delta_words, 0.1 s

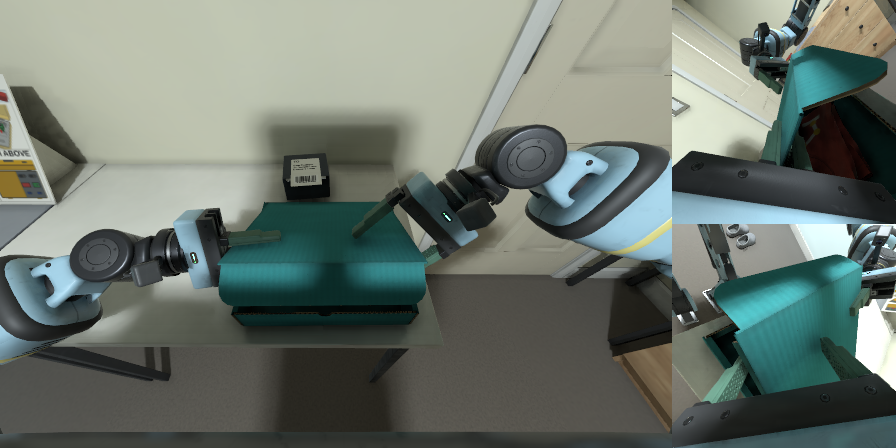R 76 298 204, -68 71 -18, -73 -62 30, 98. L -99 286 213, 98 9 20, 0 91 -41, 9. Base. Head 0 49. Camera 422, 0 75 66, 100 0 0

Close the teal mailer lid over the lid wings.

R down 4 near 1 tipaway 1 close 1 L right 1 down 4 near 1 tipaway 1 close 4
